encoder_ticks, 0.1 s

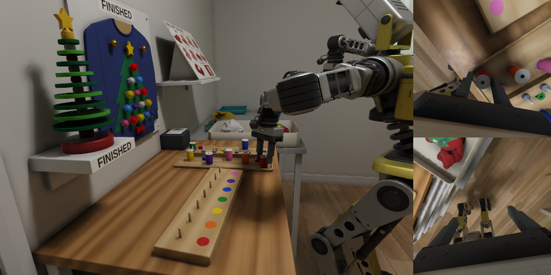R joints 115 48 -86 126 -63 97 -99, 307 -151 245, 0 0 -100, 0 -100 0, 110. L joints 107 97 -122 137 -108 86 -52, 262 371 42, 0 12 -99, 100 -8 -1, 41. Torso joints 380. Base. Camera -279 989 356, 80 -54 -27, -58 -82 -5
3359,2590,1066,3484,1332,3157,921,110,3268,3148,654,3604,819,3022,1451,41,380,0,0,2048

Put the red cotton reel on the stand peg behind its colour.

3359,2590,1066,3484,1332,3157,921,110,3268,3148,655,3604,819,3022,1451,21,380,0,0,2048
